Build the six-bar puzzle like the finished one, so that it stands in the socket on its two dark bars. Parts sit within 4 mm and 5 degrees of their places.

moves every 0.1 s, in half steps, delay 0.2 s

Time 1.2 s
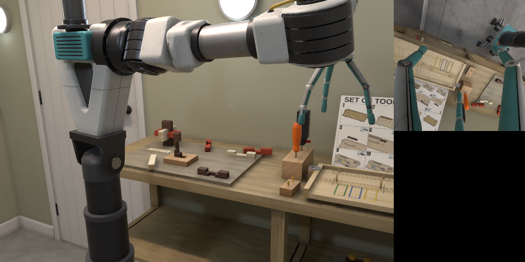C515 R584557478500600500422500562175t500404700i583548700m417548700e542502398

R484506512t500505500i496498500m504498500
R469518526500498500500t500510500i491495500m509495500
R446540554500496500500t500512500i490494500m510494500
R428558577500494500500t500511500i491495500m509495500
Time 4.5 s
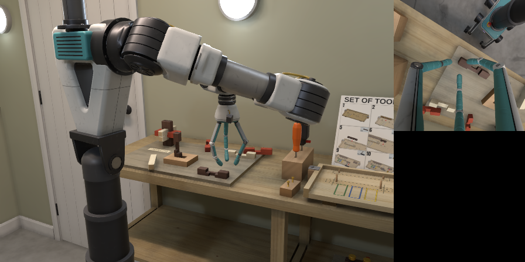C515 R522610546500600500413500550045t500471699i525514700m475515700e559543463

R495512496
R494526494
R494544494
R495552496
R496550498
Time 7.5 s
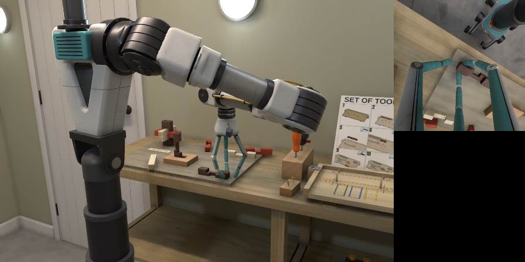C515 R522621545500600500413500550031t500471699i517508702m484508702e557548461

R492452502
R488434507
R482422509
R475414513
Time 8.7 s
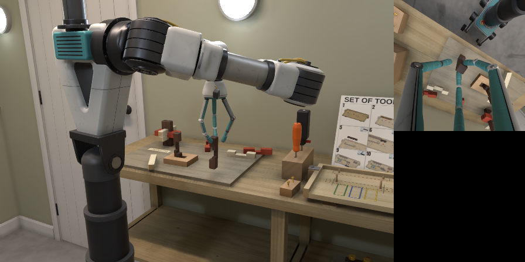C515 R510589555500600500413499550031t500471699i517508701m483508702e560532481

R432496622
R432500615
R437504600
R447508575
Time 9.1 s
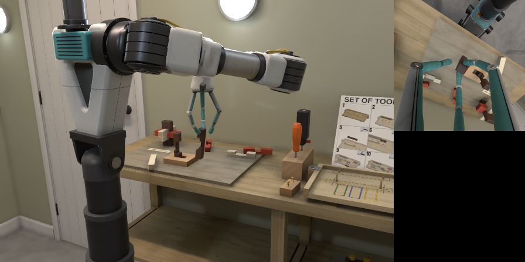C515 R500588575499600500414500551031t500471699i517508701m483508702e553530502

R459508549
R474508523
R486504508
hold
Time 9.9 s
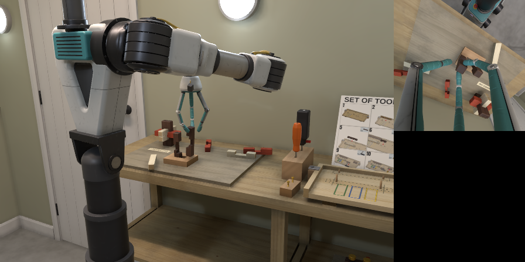C515 R492590585499600500414499551031t500471699i517508701m483508702e547531513

hold
R492498502
R485498507
R477500512501500502500
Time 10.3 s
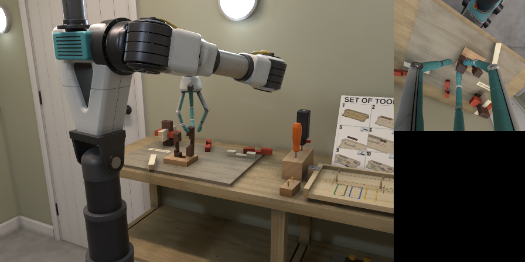C515 R492590585499600501414499551031t500471699i517508701m483508702e547531513

R470500516
R467502518501498502500
R467502518
R470504516
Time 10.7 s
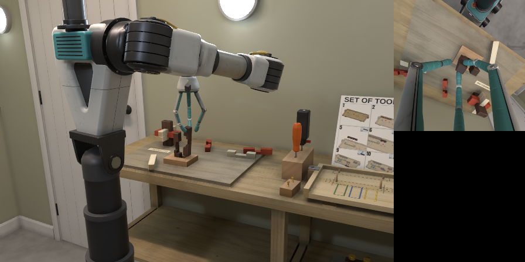C515 R488590588499600501414498550031t500471699i517508701m483508702e545531516

R475504513
R481508507
R489514505
R496520500
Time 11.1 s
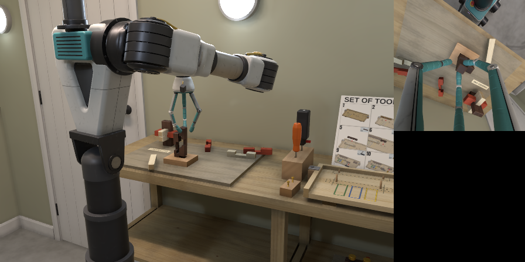C515 R484591590498600501413498550031t500471699i517508701m483508702e542532519

R497526499
R497526499
R497522499
R497512499
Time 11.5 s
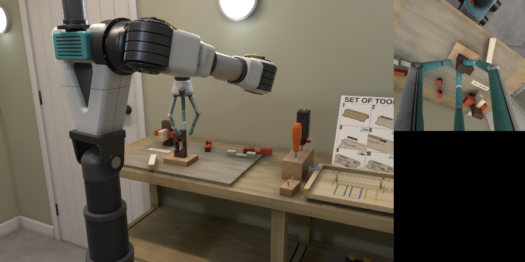C515 R484596590498600501413498550031t500471699i517508701m483508702e541534519

hold
hold
hold
hold
hold
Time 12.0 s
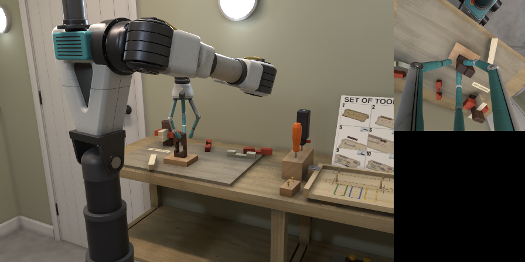C515 R484597590498600501413498550031t500471699i517508701m483508702e541535518

hold
Rt500496501i502501500m498501500
Rt500496500
hold
Rt500498500i501501500m499501500
Rt500497500i501502499m499502499
Rt500497500
Rt500497500
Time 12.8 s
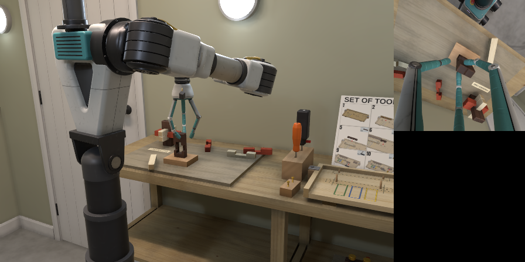C515 R484597590498600501413498550038t500467700i519510701m481509702e541535518

Rt500497500i501501499m499501499
hold
Ri501501499m499501499
Rm499501500
Rm499501500
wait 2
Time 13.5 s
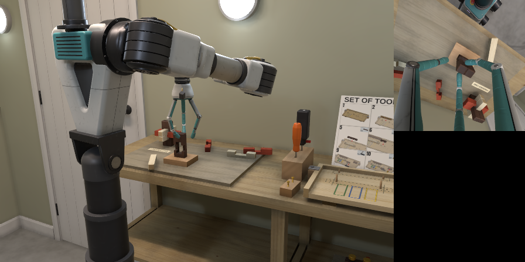C515 R484597590498600501413498550045t500462700i521512699m479512700e541535518

R497488499
R497474499
R501452502500504500500
R509438504502512499500
R532446511505530497500
R555468517509552492500
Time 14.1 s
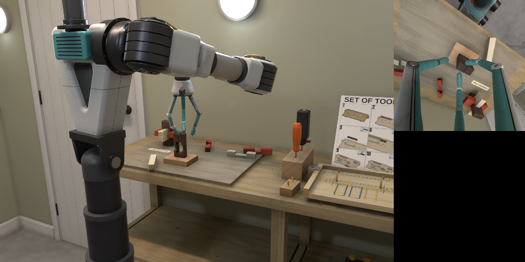C515 R484591591498600501414498552045t500462700i521512699m479512700e542532519

R582500527510574486500
R596526534513590483500e512506481
R606542538511598479500
R607548540510602478500
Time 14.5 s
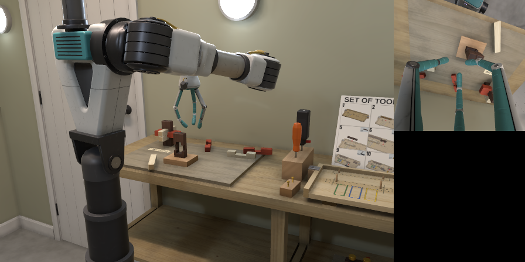C515 R497589595506600506438499579045t500462700i521512699m479512700e544531516

R608550542506602475500
R608554542503600475500
R603560542500596477500
R594566538499586479500
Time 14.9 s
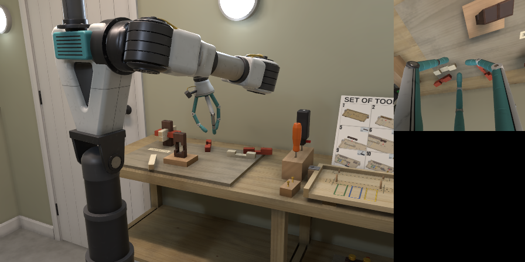C515 R516597601521598502493500600045t500462700i521512699m479512700e541534519

R573564530498568482500
R549554519499546487500
R525532510500526493500
R509514504
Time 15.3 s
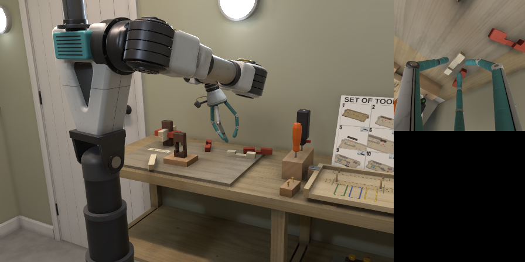C515 R531608606529595489535500594045t500462700i521512699m479512700e534538525

hold
hold
hold
hold
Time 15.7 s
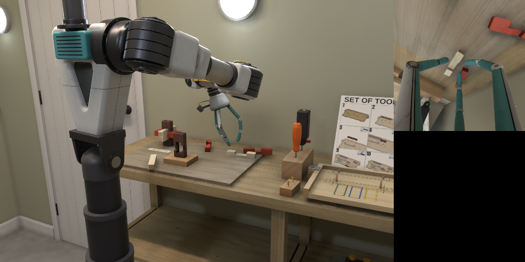C515 R532610607529595488540499592045t500462700i521512699m479512700e533539526

hold
R496510500497498499500
R495526503
R495542503e486512508
R494550501e487516506
R497546499
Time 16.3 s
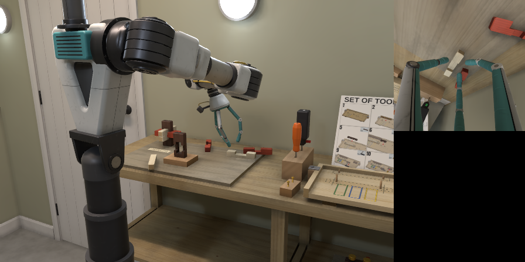C515 R532613607530595487539500592045t500462700i521512699m479512700e531540527

R497538499
R497522499
hold
hold
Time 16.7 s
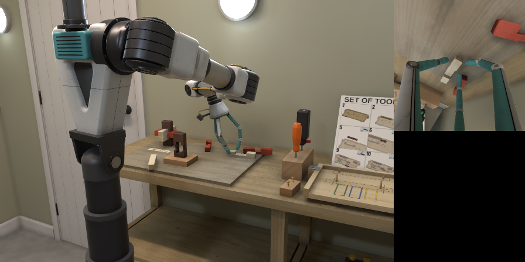C515 R532620607530595487539501592045t500462700i521512699m479512700e530543527

hold
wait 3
Rt500505500i496498500m505497500
hold
Rt500505500i496498500m505497500
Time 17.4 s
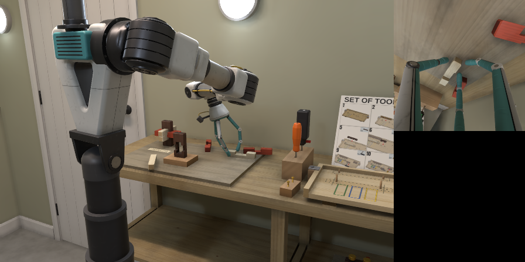C515 R532621607530595487539500592045t500462700i521512699m479512700e530543527

Rt500505500i496498500m505497500
Rt500505500i496498500m505497500
Rt500505500i496497500m505497500
Rt500505500i496497500m505497500
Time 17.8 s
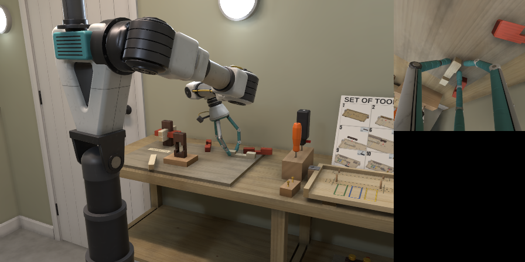C515 R532621607530595487539500592030t500470700i515509699m487508700e530543527

Rt500501500i496497500m501499500
Ri496497500
Ri495497500
Ri495497500
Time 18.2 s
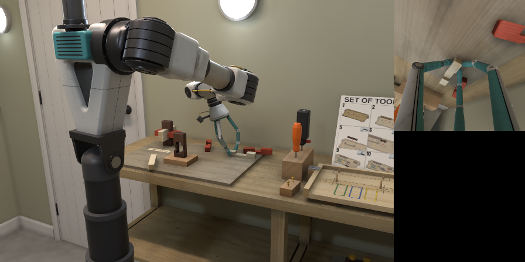C515 R532621607530595487539500592023t500472700i511507700m490507700e530543527

Ri495496500
Ri494496499
Rt500508498i491494496m509495497
Rt500520494i479486488m523487489
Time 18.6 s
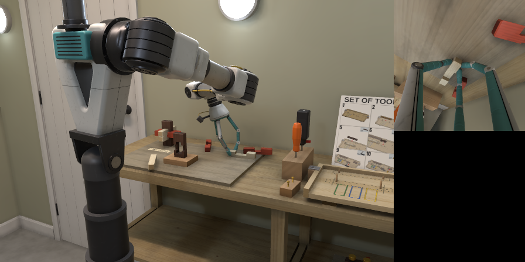C515 R532621607530595487539500592020t500471700i507505701m490506700e530543527

Rt500530490i469479480m533481482
R497494499t500532489i467478479m533480480
R497490499
R497478499
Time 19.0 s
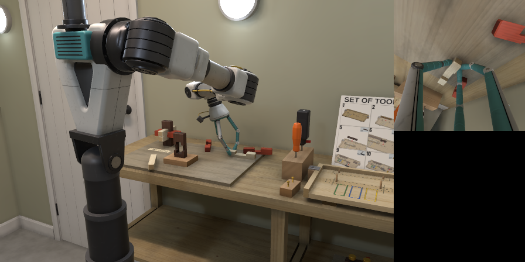C515 R532621607530595487539500592013t500474699i502505699m495504698e530543527

R495460496t500530490
R491442485499494498500
R480428468499486498500
R462428446499472498500e556464458
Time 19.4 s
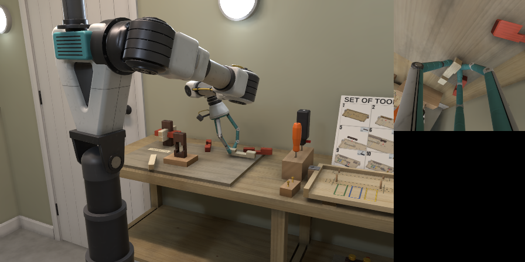C515 R532617607530595487539500592013t500474699i502505699m495504698e531541526

R442436425499460498500e570440450
R419454411499448498500e567432452
R399472409497440499500e549454458
R384486412497436499500e533478466
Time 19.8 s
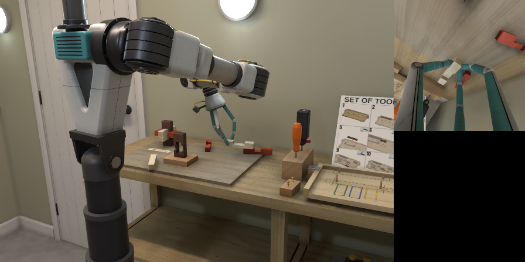C515 R526606598533594493523499597013t500474699i502505699m495504698e542533519

R378492416497434499500e519496477
R377494418499434498500e513502483
R378494420499432498500e505502492
R380494419499432498500
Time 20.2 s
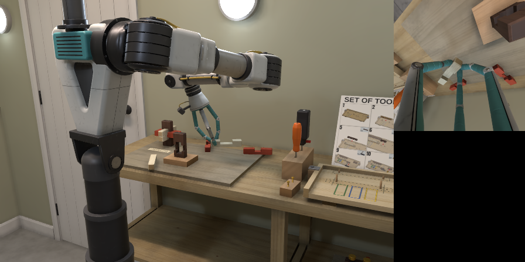C515 R508604585534594505486500599013t500474699i502505699m495504698e546531515

R380494419497432499500
R379494422497434499500
R378498425500434500500
R380506435500436500500
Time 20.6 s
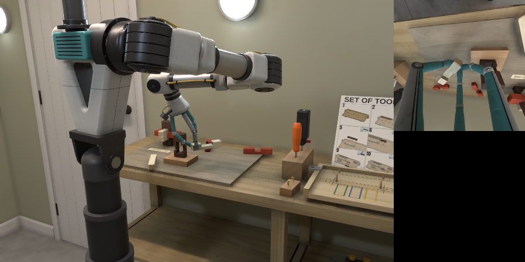C515 R488603572531593518449500586013t500474699i502505699m495504698e545532516

R384518449500440500500e467512537
R399526473500450500500
R423532498500462500500
R452528513500474500500
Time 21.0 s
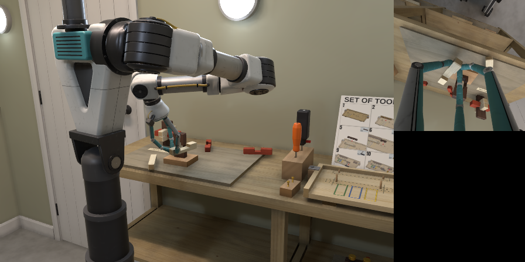C515 R468605562523593528421500562013t500474699i502505699m495504698e539534522

R479522520
R496512517
hold
hold
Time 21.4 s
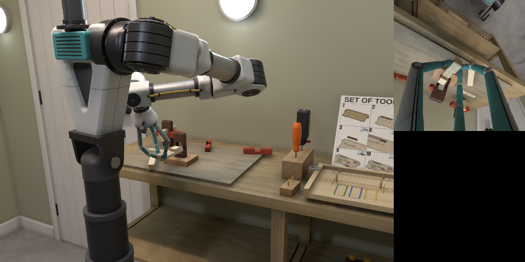C515 R460609564518593531413501550013t500474699i502505699m495504698e536536525

hold
hold
hold
hold
hold
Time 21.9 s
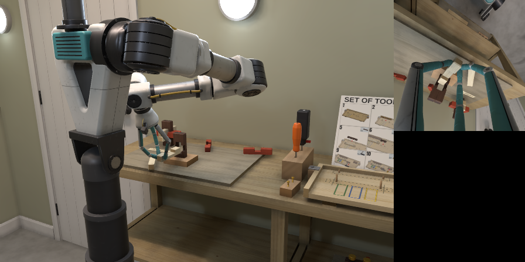C515 R460610565518593531413500550013t500474699i502505699m495504698e536536524

R498500504499496498500
R500500507499490498500
R503500512498488497500
R507500515499490498500
R509500518499494498500
R512500523
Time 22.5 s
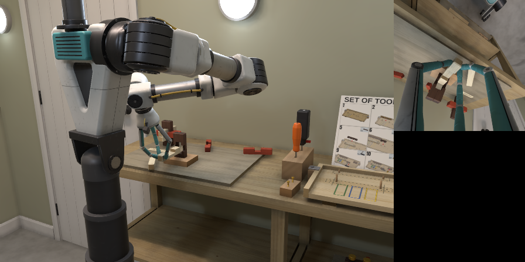C515 R461610567517593531411502545013t500474699i502505699m495504698e537534524

R514500531
R519500538
R523500545
R527500547
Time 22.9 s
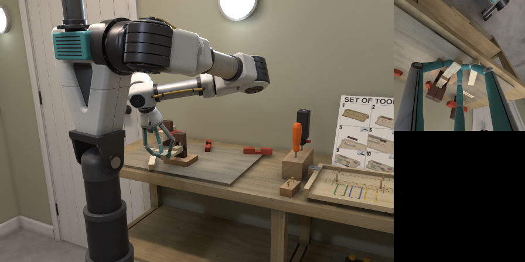C515 R464610572517593531410502544013t500474699i502505699m495504698e538533524

R524502546
R522504543
R517504534
R512504523
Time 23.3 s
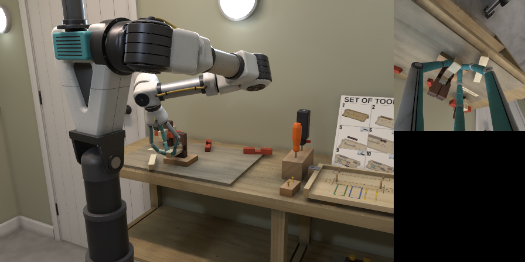C515 R468611579517593531410502544013t500474699i502505699m495504698e539531523

hold
hold
hold
hold
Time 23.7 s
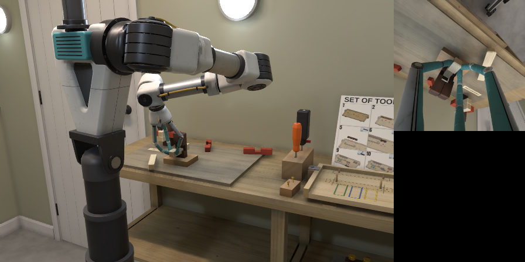C515 R470612582517593531410502544013t500474699i502505699m495504698e540531522

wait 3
R497498502t500524493i475481485m526484486
R498500504t500519494i480484488m521487489
R500502507t500516496i484486491m517489492
R501502509t500514496i486488492m514490493
R501502509t500512497i488489493m512492494
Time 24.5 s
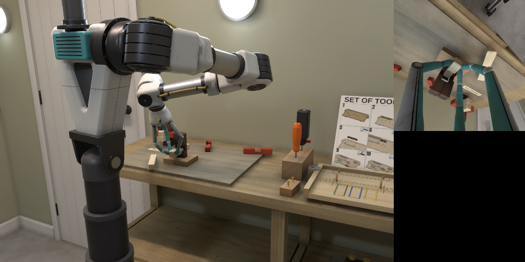C515 R470612583517593531410502544013t500474699i502505699m494504698e540531522

R500502507t500511498i489490494m511492495
R498500504500502500500t500511498i490491495m510493496
Rt500510498i491491495m509494496
hold
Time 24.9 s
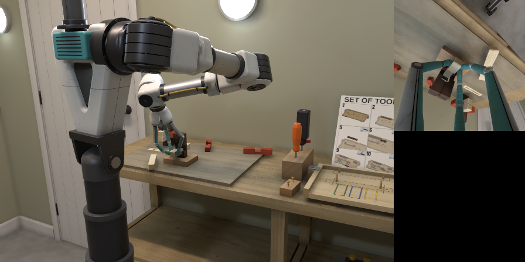C515 R471612584517593531410502544014t500473699i503505699m494504698e539531523

Rt500510498i492492496
Rm508494497
Rt500509498
Rm508495497
hold
Rt500495500i502501499m496502500
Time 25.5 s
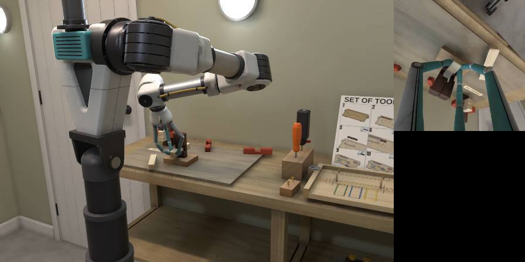C515 R471612584518593531411502545014t500473699i503505699m494504698e539531523

hold
Rt500495501i502501500m495502501
Rt500495500i504502500m496502501
Rt500495500i505501501
Ri505501501
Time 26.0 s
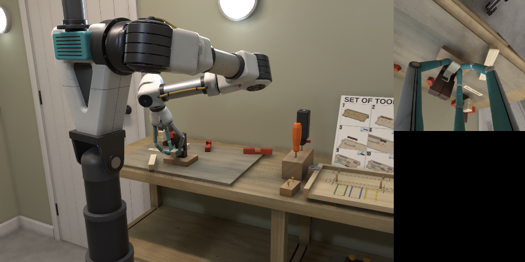C515 R471612584518593531410502545023t500467700i505506698m489506699e539531523

Ri505501501
Rm499500500
Ri503501500
hold
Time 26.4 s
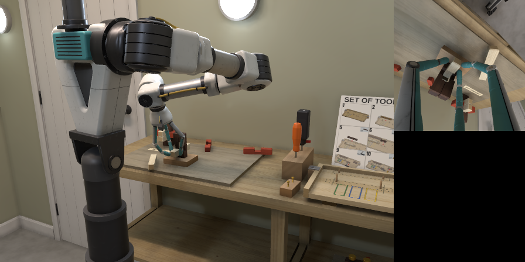C515 R471612584518593531410502545031t500463699i511507699m487508699e539531523

Ri501500500
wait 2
R495494496
R489486490
R484466482
R481442477499498498500e504466507
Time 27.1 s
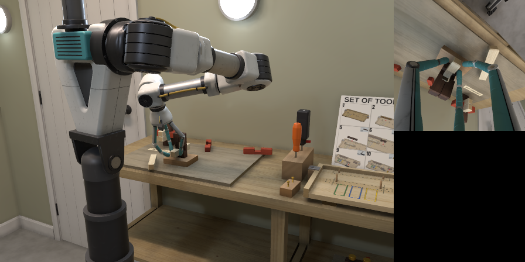C515 R471612584518593531411502545033t500463699i513508699m487507699e539531523

R491408485499496498500e510442505
R503384501502494499500e518424498
R527384528502490499500
R549402557503486498500
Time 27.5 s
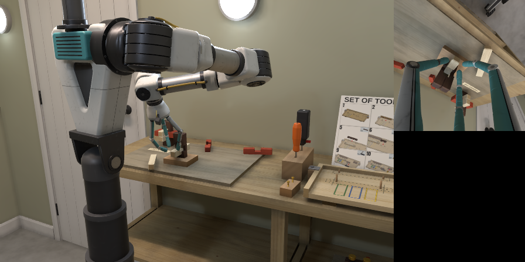C515 R469602581518593531410502543033t500463699i513508699m487507699e540523524

R572438587504480500500
R589474607506476499500
R602500620507472500500
R607516624509472499500
